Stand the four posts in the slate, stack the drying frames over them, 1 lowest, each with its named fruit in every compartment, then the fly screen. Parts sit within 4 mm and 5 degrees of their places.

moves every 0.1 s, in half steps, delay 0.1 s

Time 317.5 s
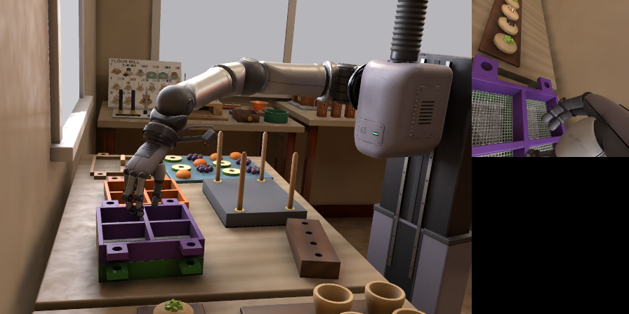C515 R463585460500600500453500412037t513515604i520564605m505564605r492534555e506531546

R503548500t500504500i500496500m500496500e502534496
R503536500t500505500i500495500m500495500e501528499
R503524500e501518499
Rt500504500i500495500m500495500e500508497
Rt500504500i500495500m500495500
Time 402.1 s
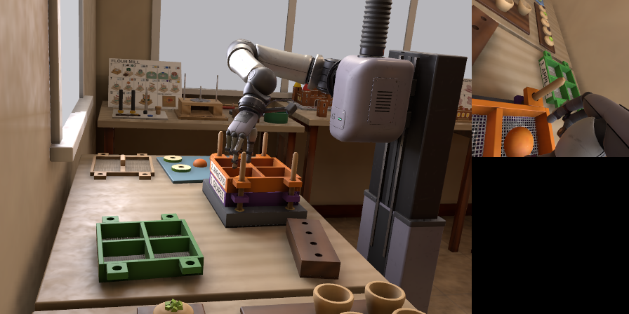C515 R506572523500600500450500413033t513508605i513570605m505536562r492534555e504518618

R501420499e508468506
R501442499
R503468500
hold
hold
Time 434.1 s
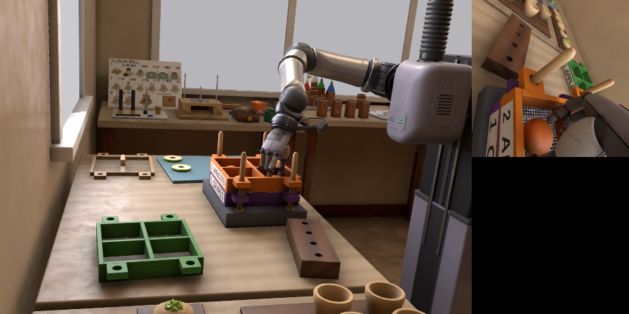C515 R526586529500600500451500413032t513508605i512570605m505536562r492534555e546520621

hold
R501492499
R501484499e500500503
R501464499
R503446500
R503422500
R503406500e509460510
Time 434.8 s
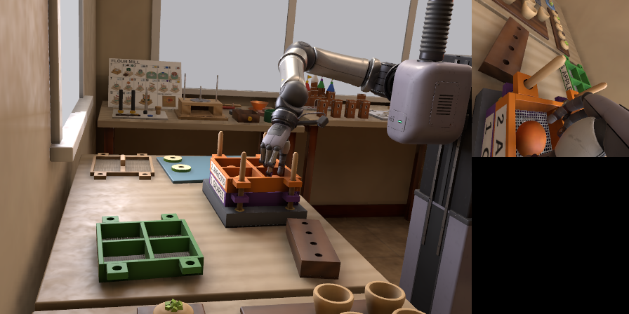C515 R526579529500600500451500413032t513509605i512570605m505536562r492534555e547517622

R501394499e511458509
R501396499e511462509
R501414499
R503438500
R503464500
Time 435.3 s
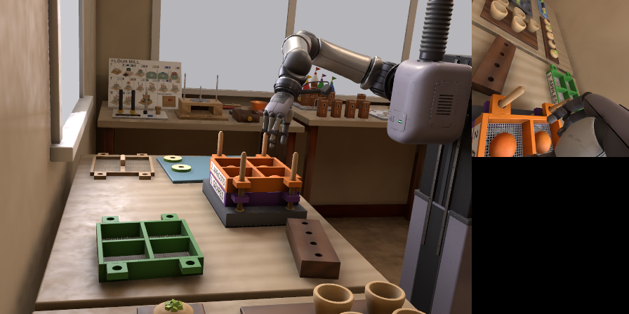C515 R526560529500600500451500413032t513509605i512570605m505536562r492534555e549510623

hold
R501494499
hold
hold
hold
B503501502
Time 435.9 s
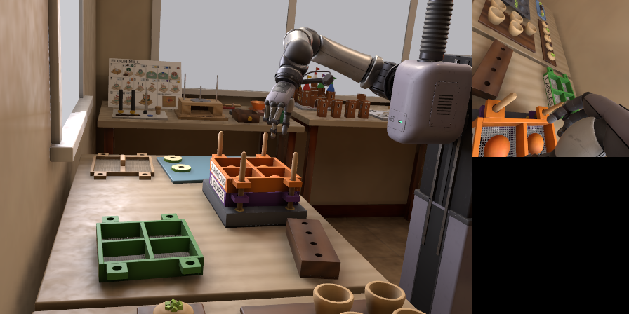C515 R526558529500600500451500413032t513509605i512570605m505536562r492534555e549509624

B512502507
B525504515
B539507524
B550510531
B559512536
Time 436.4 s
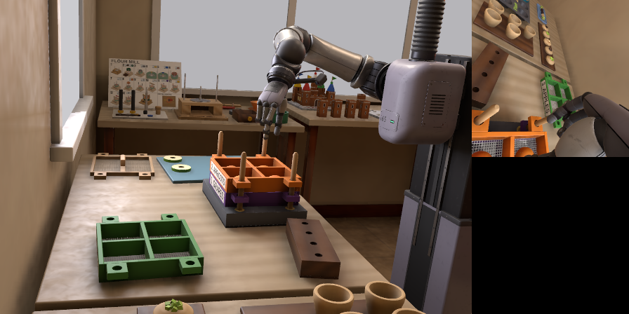C515 R517558517499600500456500410032t513509605i512570605m505536562r492534555e534509612

B564512539
B565513541
B564513541
B560513538
B553510533
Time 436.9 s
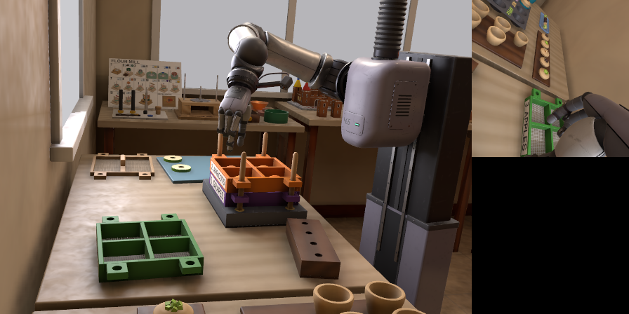C515 R496559482500600500470500404032t513509605i512570605m505536562r492534555e502509582

B543508527
B531506520
R507496505500500500500 B518504511
hold
hold
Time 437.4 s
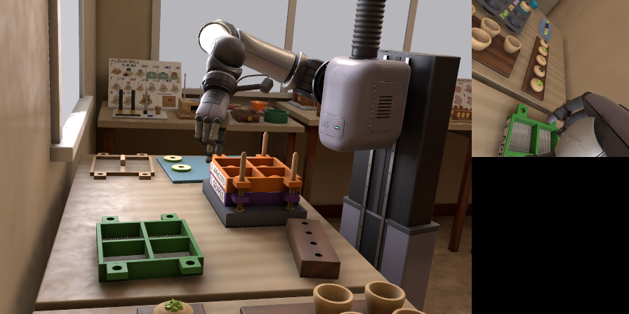C515 R492559470500600500475500403032t513509605i512570605m505536562r492534555e489509567

hold
hold
hold
hold
hold
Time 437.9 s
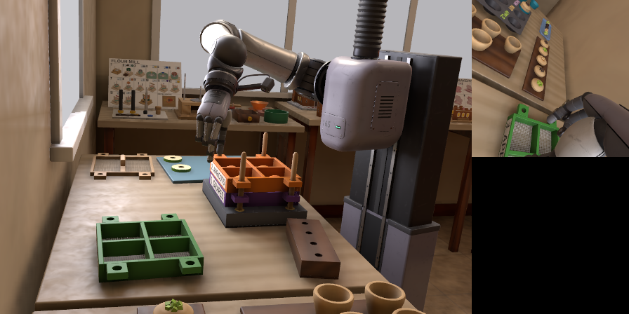C515 R492559470500600500475500403032t513509605i512570605m505536562r492534555e489509567

hold
Ri500501500m500500501
Rt500496500i502506501m500501509
Rt500489500i504510501m499509527
Rt500484499i505515499m499534539
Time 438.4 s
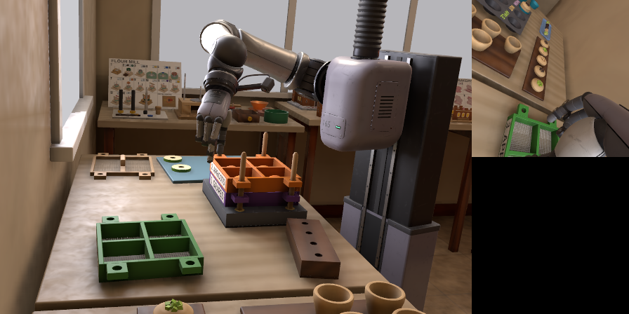C515 R492559470500600500475500403039t513505605i514576606m505537573r492534555e489509567

Rt500485498i505513498m500545533
Ri504509498m501543516
Rm501526503
hold
hold
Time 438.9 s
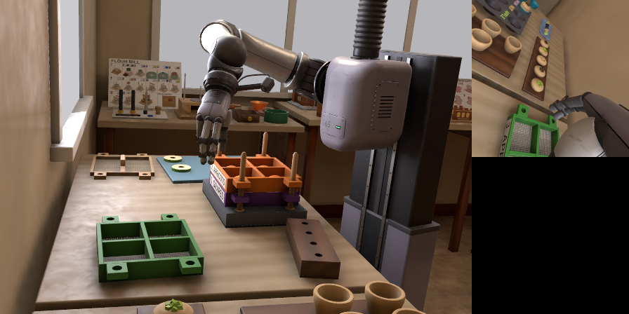C515 R492558470500600500475500403081t512490603i520589604m505588605r492534555e489509567

hold
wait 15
R493506495500502500500
R482516492500504500500t500509501i500494501m500496500
R462536486500510500500t500517501i500484501m500488500
R443552479500514500500t500516501i500485501m500488500
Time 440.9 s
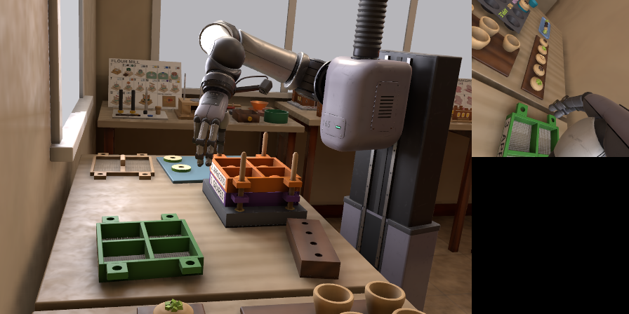C515 R489561469500600500473500404073t513498604i520582605m505585605r492534555e489510566

R429568473500518500500t500513500i500488500m500488500
R421578470500520500500t500507500i500489500m500488500e499550463
R419586471500520500500t500506500i500495500m500488500e499560460
R420590473499520501500t500506500i500495500m500495500
R427588474499518501500t500504500i500497500m500495500
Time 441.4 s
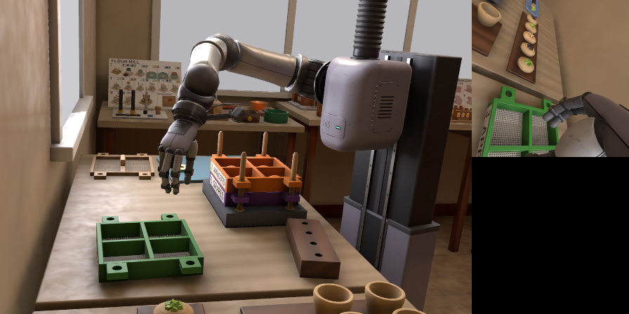C515 R473576464501600500461501408042t513512604i520567605m505567605r492534555e489520559

R434582476499516501500t500503500m500499500
R450564481500512500500t500501500m500498500
R465546489501510501500t500503500i500498500m500498500
R482524492t500499500i501500500m501500500
Rt500499500m500499500
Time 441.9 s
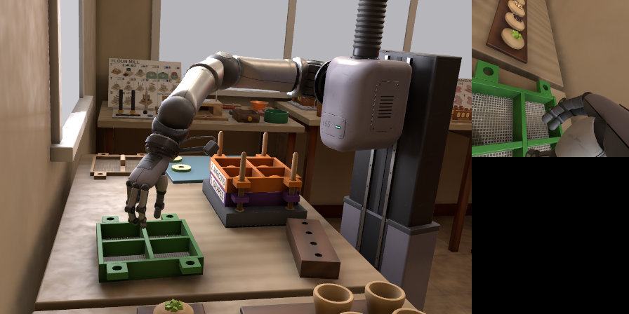C515 R463590460501600501453501412036t513515604i520564605m505564605r492534555e491529552

R499500499499500501500t500499500i500501500
R501498501
hold
hold
hold
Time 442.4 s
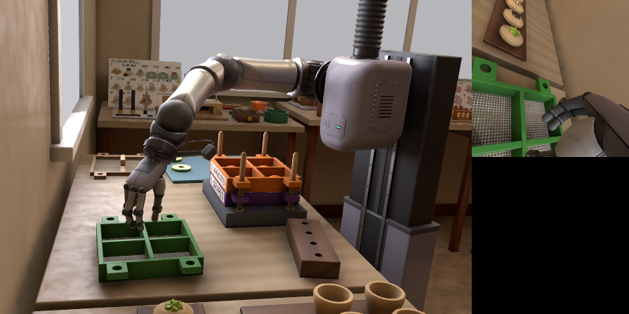C515 R463590460500600500453500412037t513514604i520564605m505564605r492534555e491529552

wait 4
R503506500
R503514500
R503532500
R503544500e500528494
R503550500e503532494
R503548500t500504500i500496500m500496500e503534494
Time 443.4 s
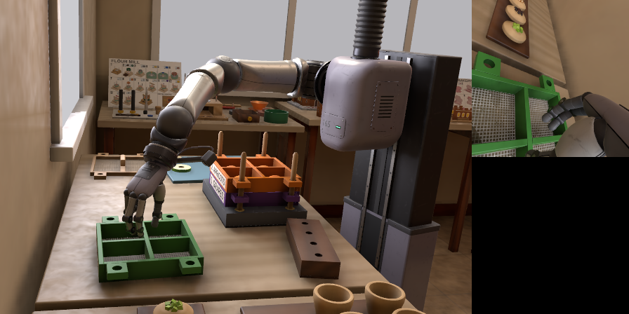C515 R463596460500600500453500412037t513514604i520564605m505564605r492534555e491533551

R503536500t500505500i500495500m500495500e503522492
R503524500i500495500m500495500e502518493
R503512500t500504500i500495500m500495500e502506496
Rt500504500i500495500m500495500e500506500
Rt500504500i500495500m500495500
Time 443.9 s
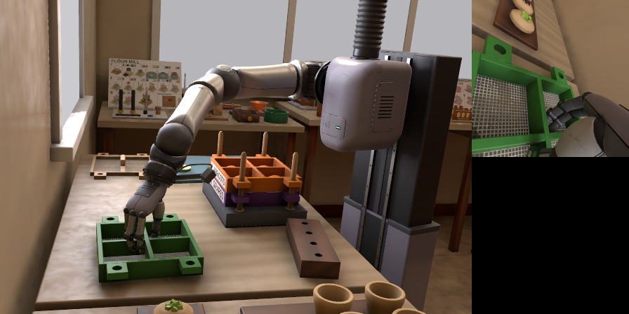C515 R463602460500600500453500412026t513520604i520558605m505557605r492534555e492536550

Rt500504500i500495500m501500500
Rt500501500i500499500m500499500
R503500500t500505499i500498499m500497499r500500499
Rt501508498i499497499m500496499r500500497
hold
Rt501508498i500495499m500495499
Rr500500498
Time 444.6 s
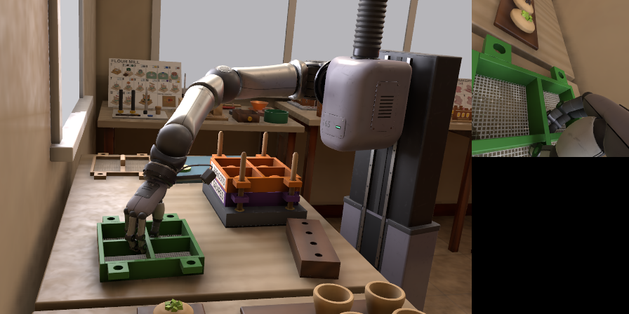C515 R463602460500600500453500412019t513523604i520554605m506554606r492534552e492536550

R501494499t500508498m499495498r500500498
R503488500t500509498r500500498
R501478501r500500498
R501462501r500500498
R501456501t501510498i499496499r500501498
R503456500
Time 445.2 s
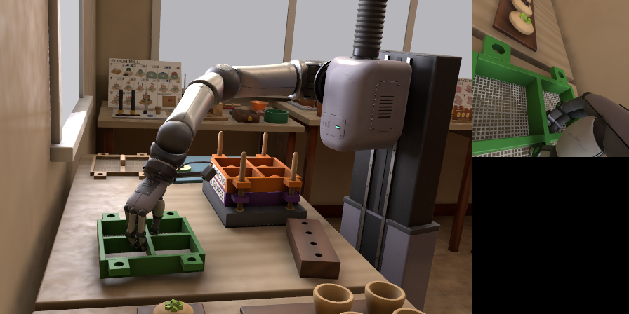C515 R463597460500600500453500412019t513523604i520554605m505554605r492534549e491533551

R503468500t501511497i499495499m500495498r500501499
Rt501511497r500501499
hold
hold
hold
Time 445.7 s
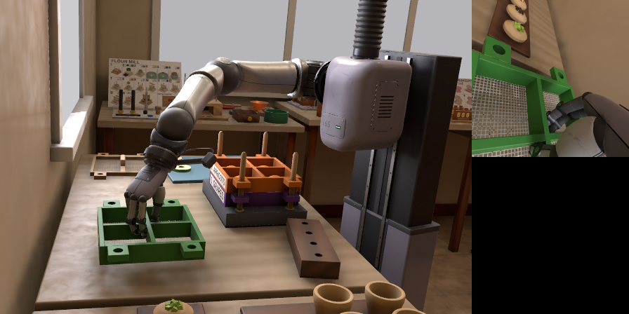C515 R463594460500600500453500412018t513523604i519554606m506554605r492536547e491531551

B498497497
B492488489
B484476478
B476464467
B470455459
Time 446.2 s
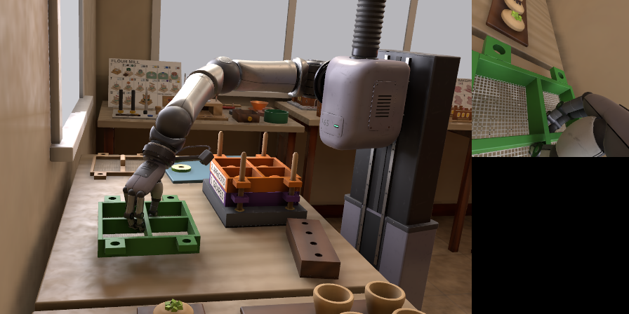C515 R459594476500600501448501415018t513523604i519554606m506554605r492536547e492531567

B466449454
B465448452
B467450454
B470456459
B476465467
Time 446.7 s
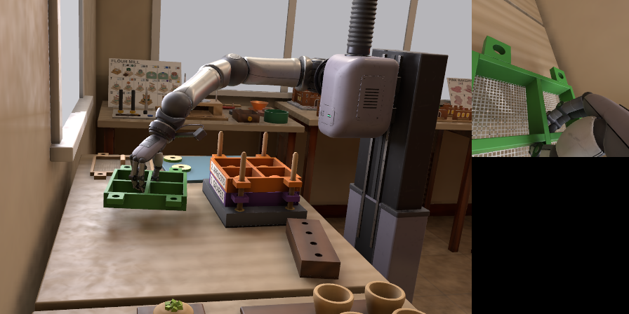C515 R452593530500600500435500424018t513523604i519554606m506554605r492536547e499531612

B484476477
B493489489
hold
hold
hold
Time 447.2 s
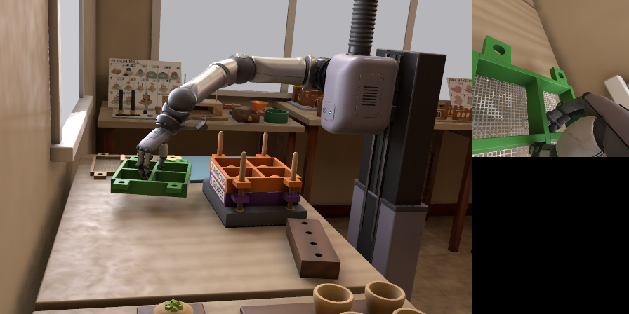C515 R452594542500600500432500427018t513523604i519554606m506554605r492536547e502531623

hold
hold
hold
hold
R504488499
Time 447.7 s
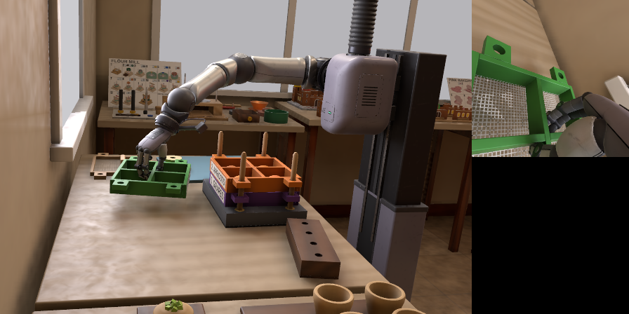C515 R452594542500600500432500427018t513523604i519554606m506554605r492536547e502531623

R508474500
R516448499500498500500
R527424497
R538400494500496500500
R547384495500494500500e505434526
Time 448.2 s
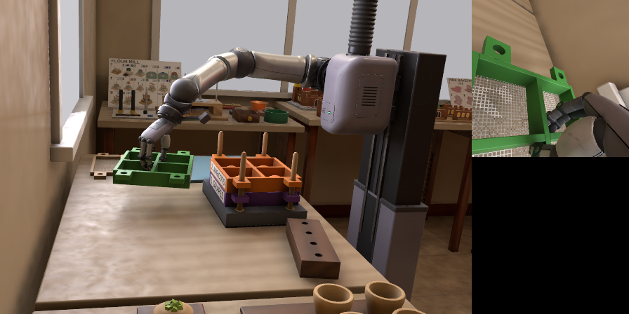C515 R455583542500600500433500426018t513523604i519554606m506554605r492536547e502524626

R554378494500494500500e507436526
R560378494500494500500e510438523
R568386491500494500500t500511497i500495498r500501499e513438520
R578396490500492500500e515440519
R594418490501490499500e515448516
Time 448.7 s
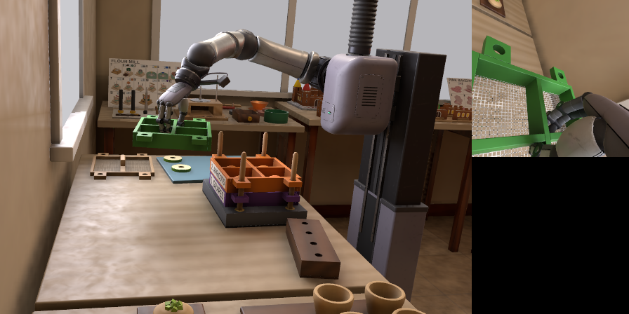C515 R467560540500600499436500423018t512523604i519554605m506554605r492536547e504511630

R608442490501488499500e515454516
R622468488501486499500e514462512
R631486485500486500500e514466506
R635496484500486500500e513470499
R634502486500486500500e514472492
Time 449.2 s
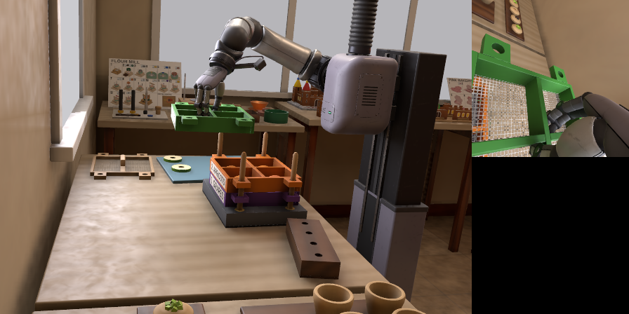C515 R491553538500600500443500418018t512523604i520554605m506554605r492536547e507503633

R627512487500486500500e512478486
R614522488500486500500
R587526491
R558524492501492499500
R533516497
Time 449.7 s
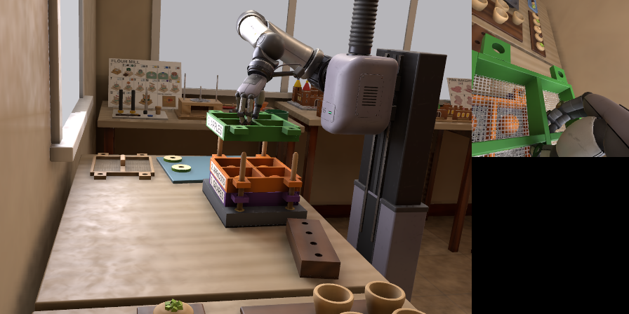C515 R512557536500600500450500413018t512523604i520554605m506554605r492536547e509499629

hold
R506502500
hold
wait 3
R499498499
hold
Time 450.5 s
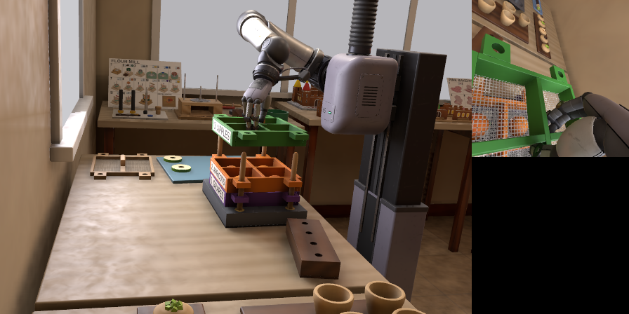C515 R514558536500600500451501413018t512523604i520554605m506554605r492536547e509500629

hold
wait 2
R503504500
R503508500499502501500
R504518499
R503526497501504501500
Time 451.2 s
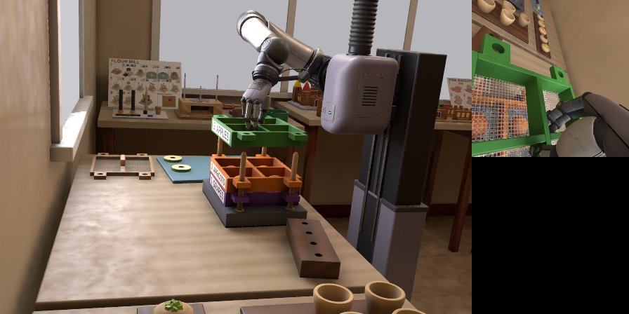C515 R513559535500600500451500413018t512523604i520554605m506554605r492536547e509500628

R503532497501504501500
R501534499e495516488
R501530499
R503526500
R501518499
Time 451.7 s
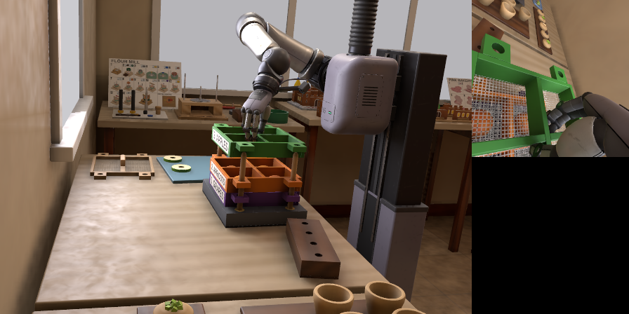C515 R514566535499600501449500414018t512523604i520554605m506554605r492536547e508502626

R503512500
R501506499t502511497m499494498
hold
hold
hold
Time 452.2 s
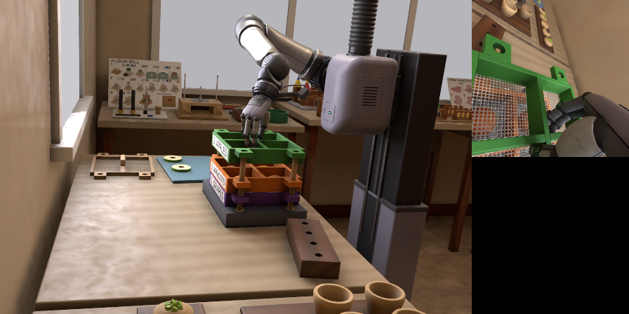C515 R514568535499600501449500414018t513523604i520554605m505554605r492536547e508503626

hold
R501504501
R501512501
R501524501500498500500
R500532500500496500500
R500536500500494500500
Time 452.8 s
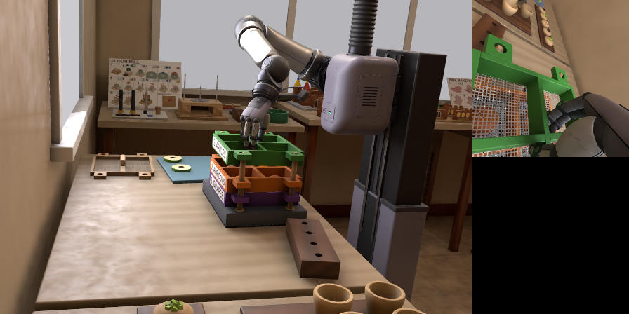C515 R513570535499600501449500414018t513523604i520554605m505554605r492536547e508504625

R500534500
R500524500
R503514500
hold
R503500500
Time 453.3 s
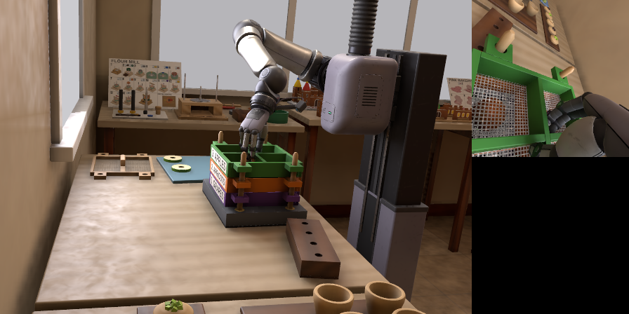C515 R513576535499600501451500413018t513523604i520554605m505554605r492536547e507507625

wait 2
Rt500505499i500498500m500497499
Rt500499500i500499500m500499500
Rt500498500i500501500m500502500
R500498500t500497500i500503500m500503500
R500492500t500497500i500504500m500504500
R501482499t500493500i500509500m500509500r500499502
R501468499i500507500r500499504
R503460500t500496500r500499504e504486510
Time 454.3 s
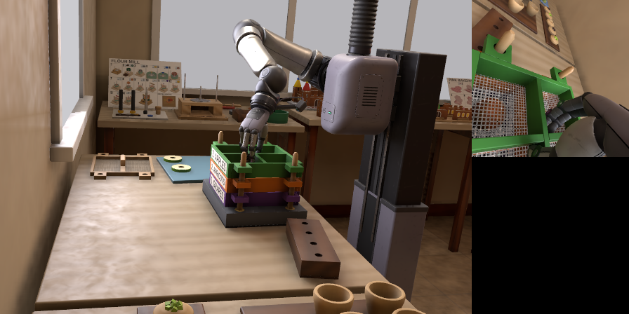C515 R513575535499600501451500413031t513517604i520561605m506561606r492536548e507505625

R501458501r500499505
R503464500r500499504
R501476499r500499504
R501488499
hold
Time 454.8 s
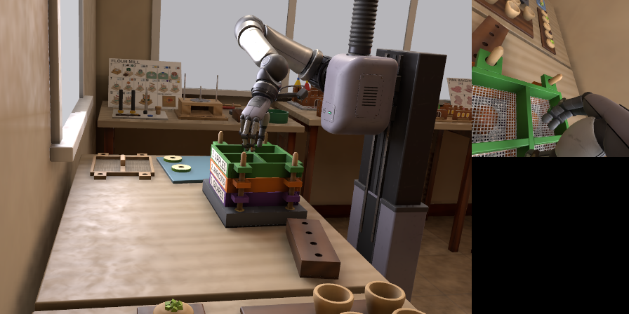C515 R513568535499600501451500413037t513514604i520564605m506565606r492534554e508503626

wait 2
Rt500499500i500502500m500499499
Rt500494501i499508501m499491496
Rt500485501i497517501m498479483
Rt500479499i494519499m499474466
Rt500481498i495517497m501483467
